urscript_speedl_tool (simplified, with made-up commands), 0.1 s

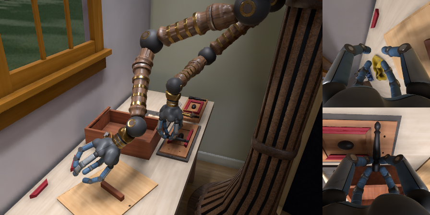R 77 776 1172, -3 100 -2, -89 -4 -46, 30, tips 0 -24 177, 23 1 178, 2 26 177, -28 -3 178. L -282 721 802, -74 62 -25, 23 59 78, 50, tips 0 35 179, 35 0 178, 0 -34 179, -34 0 179. Base. Camera 867, 2 46 89, 100 -5 0

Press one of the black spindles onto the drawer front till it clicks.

right: speedl(in_tool([0.054, 0.056, 0.079, 0.12, 0.00, 0.00]), a=5)
right: rq_move(235)
right: set_thumb([0.000, 0.000, 0.000])
right: set_index([0.000, 0.000, 0.000])
right: set_middle([0.000, 0.000, 0.000])
right: set_ring([0.000, 0.000, 0.000])
left: speedl(in_tool([-0.001, 0.000, 0.005, 0.00, 0.00, 0.00]), a=5)
left: rq_move(190)
left: set_thumb([0.000, 0.000, 0.000])
left: set_index([0.000, 0.000, 0.000])
left: set_middle([0.000, 0.000, 0.000])
left: set_ring([0.000, 0.000, 0.000])
set_base([0.000, 0.000, 0.00])
